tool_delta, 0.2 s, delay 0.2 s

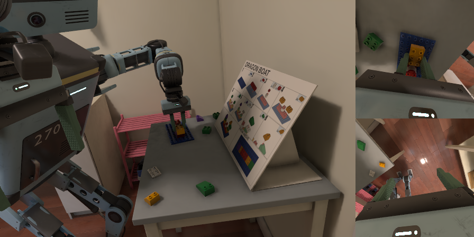R -201 142 238, 0 100 0, -32 0 -95, 110. L -50 376 802, -1 100 0, -98 -1 -19, 30. Base. Camera 423, -6 39 92, 99 15 0

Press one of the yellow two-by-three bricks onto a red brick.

L498501512500500500486 B500500500
